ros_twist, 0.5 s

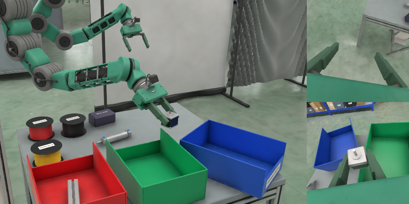R 642 -580 155, 67 -52 -53, -61 -79 0, 41. L 446 287 194, 44 -54 -72, -83 -56 -8, 104. Base. Camera 629 -1556 612, -5 93 -37, 100 6 2

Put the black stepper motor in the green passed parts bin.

right_twist: {linear: {x: -0.033, y: -0.178, z: -0.121}, angular: {x: -0.01, y: 0.00, z: -0.29}}
right_gripper: {position: 0.032}
left_twist: {linear: {x: 0.000, y: 0.000, z: 0.000}, angular: {x: 0.00, y: 0.00, z: 0.00}}
left_gripper: {position: 0.104}
cmd_vel: {linear: {x: 0.000, y: 0.000}, angular: {z: 0.000}}
